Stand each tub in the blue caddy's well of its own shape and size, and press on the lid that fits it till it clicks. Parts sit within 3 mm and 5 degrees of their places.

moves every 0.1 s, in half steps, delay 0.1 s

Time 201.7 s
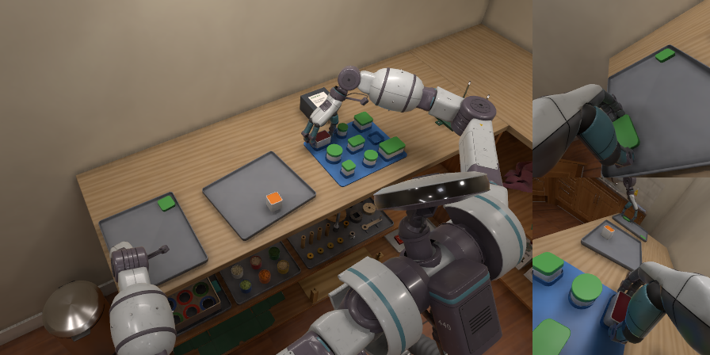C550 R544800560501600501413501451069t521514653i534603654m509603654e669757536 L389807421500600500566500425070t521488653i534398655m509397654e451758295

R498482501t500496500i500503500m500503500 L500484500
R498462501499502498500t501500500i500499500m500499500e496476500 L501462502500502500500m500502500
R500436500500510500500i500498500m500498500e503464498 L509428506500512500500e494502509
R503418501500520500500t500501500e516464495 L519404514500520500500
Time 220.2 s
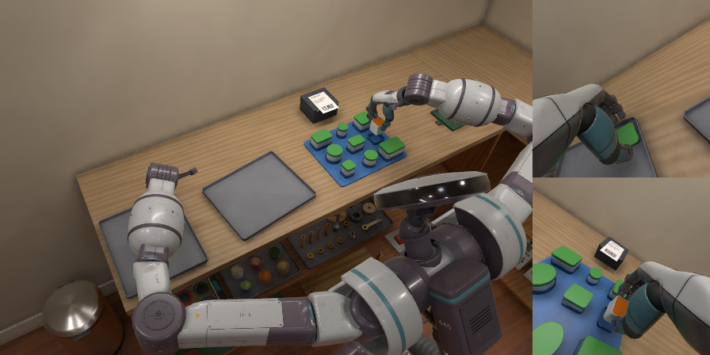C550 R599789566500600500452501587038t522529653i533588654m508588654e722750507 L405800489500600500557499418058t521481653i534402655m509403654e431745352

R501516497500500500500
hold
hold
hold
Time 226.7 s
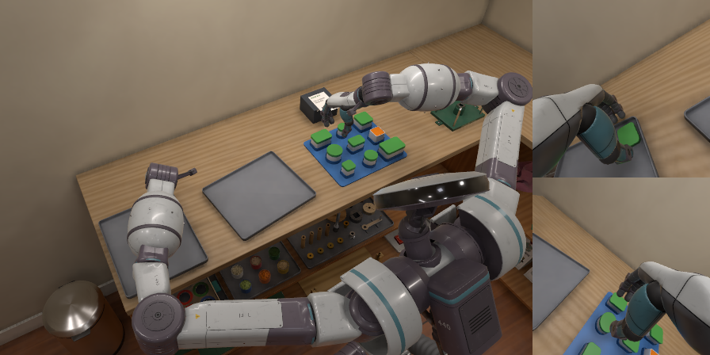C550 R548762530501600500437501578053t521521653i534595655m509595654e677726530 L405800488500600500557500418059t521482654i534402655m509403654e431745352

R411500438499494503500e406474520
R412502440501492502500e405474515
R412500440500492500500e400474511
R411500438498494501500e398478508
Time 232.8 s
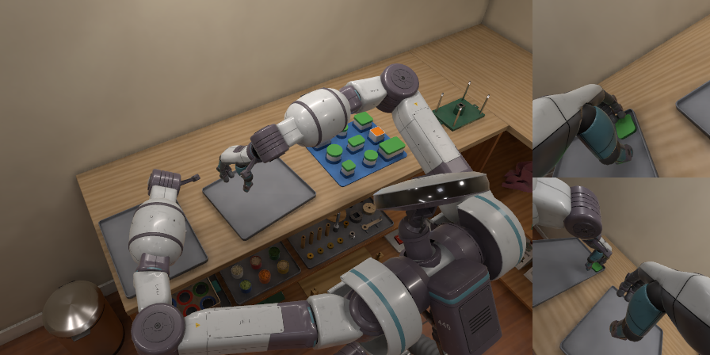C550 R469764474500600500424500565053t521521653i534595655m509595654e588712519 L407801484500600500556500417059t521482653i534402655m509403654e432746346

L490484521500498500500
L483496530
L486510523
L494516509
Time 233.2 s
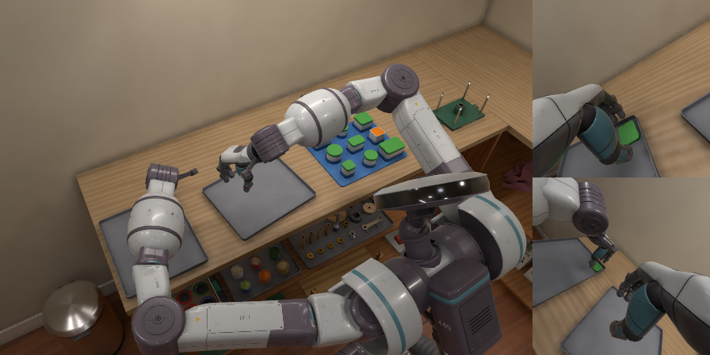C550 R469764474500600500424500565053t521521653i534595655m509595654e588712519 L405798488501600500556499417059t521482653i534402655m509403654e431744352

hold
hold
hold
hold
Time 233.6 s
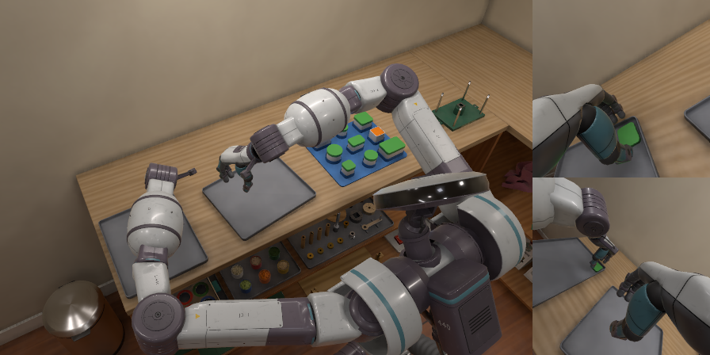C550 R469764474500600500424500564053t521521653i534595655m509595654e588712519 L404800488500600500557500417059t521482653i534402655m509403654e431745351

L490502514501498502500
L478502526505498504500
L469502537509498506500
L463502542510496508500e498496527
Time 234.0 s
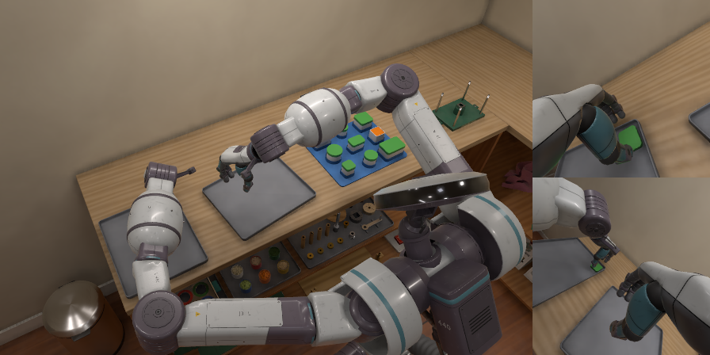C550 R469764474500600500424500565053t521521653i534595655m509595654e588712519 L401800492499600502557502418059t521482653i534402655m509403654e431745355

L466504540513494509500
L473502532514494510500
L483504518512496511500
L494508509511496510500
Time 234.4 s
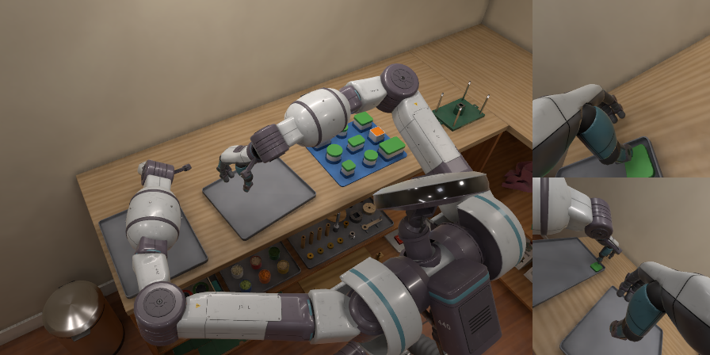C550 R469764475500600500424500565053t521521653i534595655m509595654e588712519 L395801500493599509560511421059t521482653i534402655m509403654e431745359

L498512501
L500514500
L500510500
L502510499
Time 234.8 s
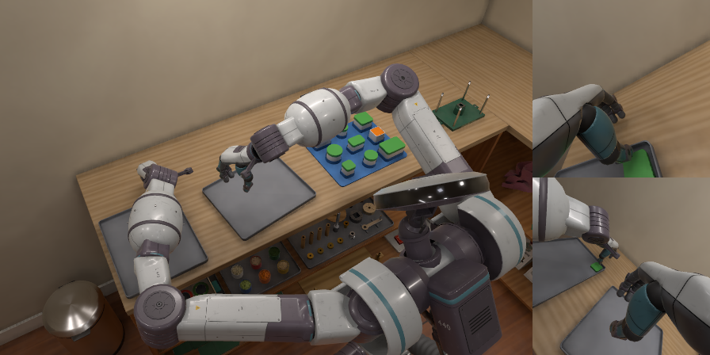C550 R469764474500600500424500564053t521521653i534595655m509595654e588712519 L394802501489598514561518422058t521481653i534402655m509403654e431747358

L505508492t501500500
L507508488
L508508486t501503501
L509508485t501505501
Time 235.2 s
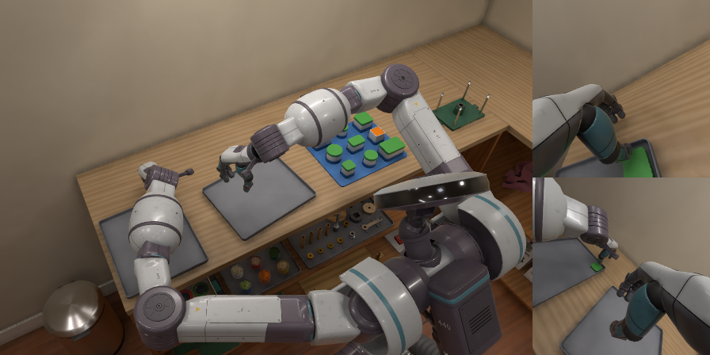C550 R469764474500600500424500565053t521521653i534595655m509595654e588712519 L395802500489598514560518422054t521477653i534402655m509403654e431748356

L510506482t501507501
L509508485
L507508488t500508501
L505508492t500508500
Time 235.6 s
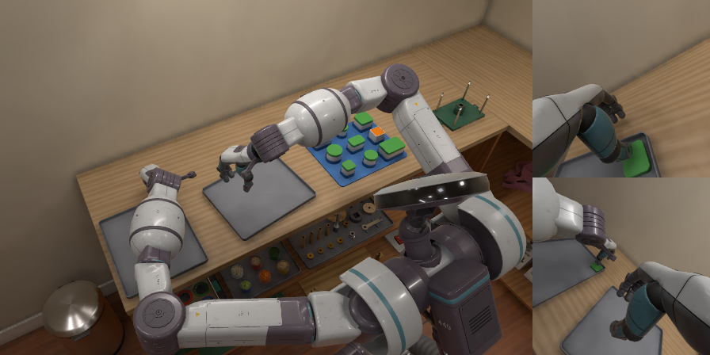C550 R469764474500600500424500565053t521521653i534595655m509595654e588712519 L397802497489598514561518422055t522478653i534402655m509403654e431748353

L501504494496502498500t499509500
L502500496495502496500t499509500
L508496490491504494500t499507500
L514492481490506492500e501486497
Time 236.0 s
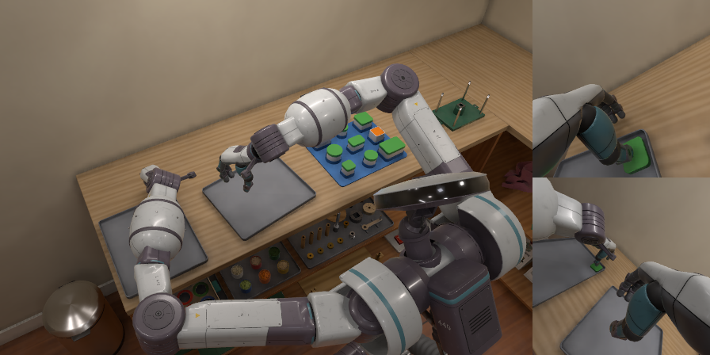C550 R469764474500600500424500565053t521521653i534595655m509595654e588712519 L398802495491599511560514421062t522485653i534402655m509403654e431747353

L521490473490506492500t500497500
L528492466490504492500t500495500
L530498462490504492500t500495500
L528500466491504494500
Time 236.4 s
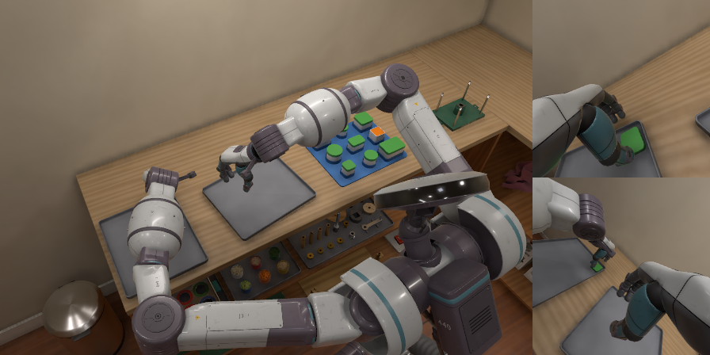C550 R469764474500600500424500564053t521521653i534595655m509595654e588712519 L403801489497600504558505418061t521484653i534402655m509403654e431746349

L522502474492504495500
L515500483495502496500
L509500492
hold
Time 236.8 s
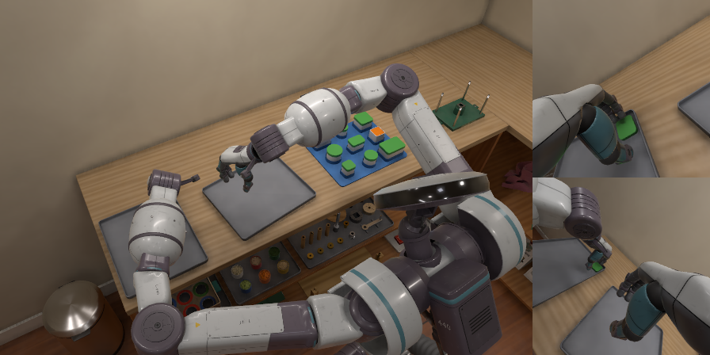C550 R469764474500600500424500564053t521521653i534595655m509595654e588712519 L407801483500600500556500417059t521482653i534402655m509403654e432746346

hold
hold
L490500504500496500500
L480500506501490502500
L471500511504486502500e497494514
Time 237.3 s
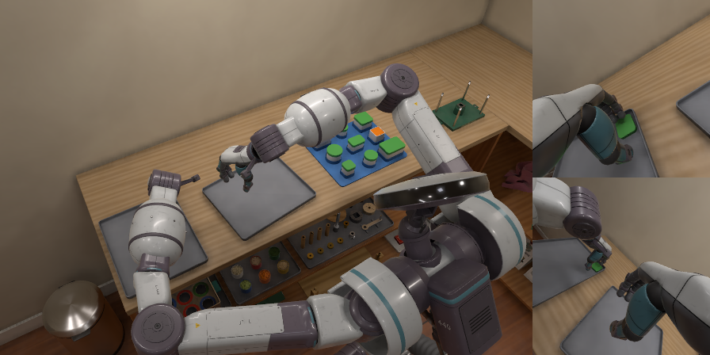C550 R469764474500600500424500565053t521521653i534595655m509595654e588712519 L407801483500600500557500418059t521482653i534402655m509403654e432746346

L468500513504482502500e498494515
L467500512503480505500e499494517
L469502510503480505500
L471498511503482505500
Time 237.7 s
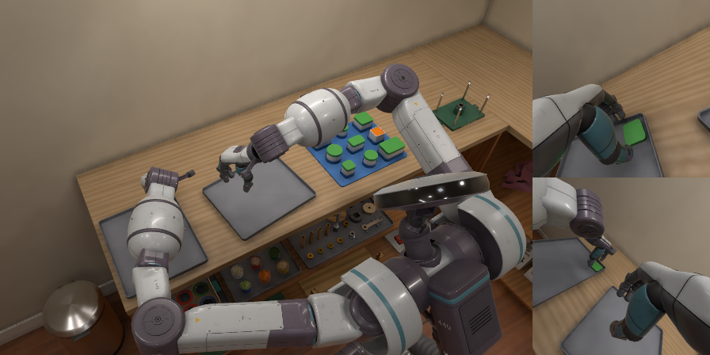C550 R469764474500600500424500565053t521521653i534595655m509595654e588711519 L399801486498600502568503427059t521482653i534402655m509403654e431745350

L473500510502482503500
L475500509503480505500
L478500510503480505500
L479500508503480505500
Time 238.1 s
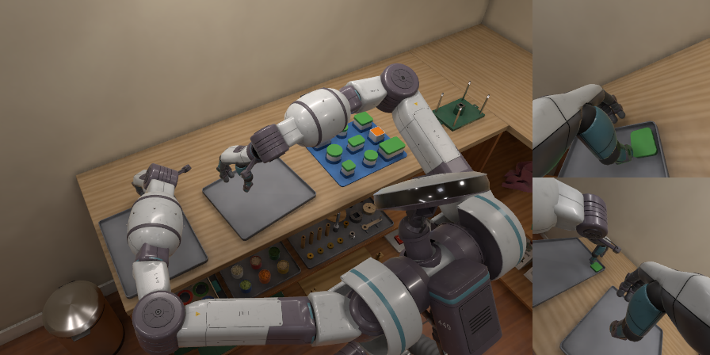C550 R469764474500600500424500565053t521521653i534595655m509595654e588711519 L393801488495600504578507437059t521482653i534402655m509403654e431745354

L481500507503482505500
L484502505503482505500
L486502504502480503500e498490520
L487500506500480504500e501488521
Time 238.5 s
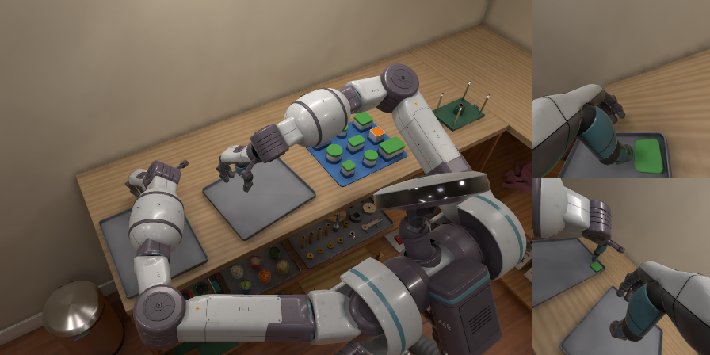C550 R469764474500600500424500565053t521521653i534595655m509595654e588712519 L389801490491599506586510449059t521482653i534402655m509403654e431745358

R500500500 L488498508502482506500
L492500505502482506500
L492500503502480506500
L495500503500480504500
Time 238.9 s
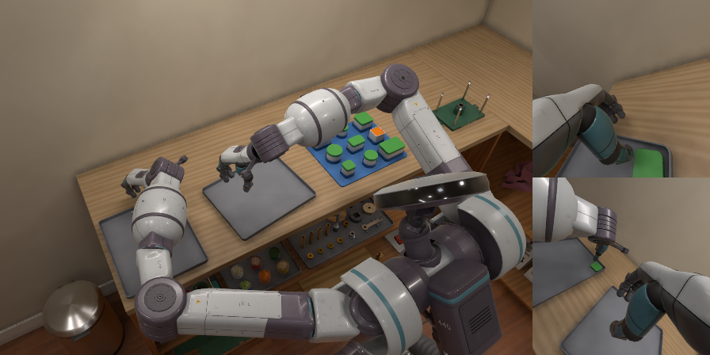C550 R469764474500600500424500565053t521521653i534595655m509595654e588712519 L387801491487599505591514462059t521482653i534402655m509403654e431744362

L497500502500482504500
L498502501500484504500
L501506502500488504500
L501512502499492503500
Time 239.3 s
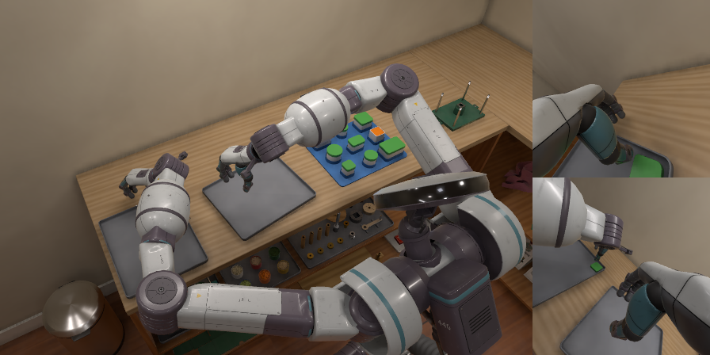C550 R469764474500600500424500565053t521521653i534595655m509595654e588712519 L386801491484599505595517475059t521482653i534402655m509403654e431744366

L500516500
hold
L502504496
L507502493
